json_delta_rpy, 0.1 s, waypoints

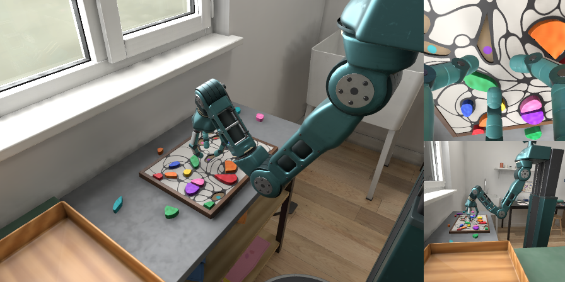R 475 -47 844, -1 0 -100, -72 69 1, 40, tips 0 -28 152, 25 14 153, -25 14 153. Base. Camera -17 576 1447, 49 -65 -58, -80 -60 -1

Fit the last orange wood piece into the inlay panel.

{"arm": {"position": {"x": 56.0, "y": 14.5, "z": 0.3}, "rotation": {"roll": 0.0, "pitch": -0.2, "yaw": 5.7}, "grip": 0.22, "thumb": {"thumb_x": 0.0, "thumb_y": 3.9, "thumb_z": 0.0}, "index": {"index_x": -3.9, "index_y": -2.9, "index_z": 0.0}, "middle": {"middle_x": 4.9, "middle_y": -2.9, "middle_z": 0.0}}, "base": {"forward": 0.2, "left": 0.0, "turn_left": -0.1}}
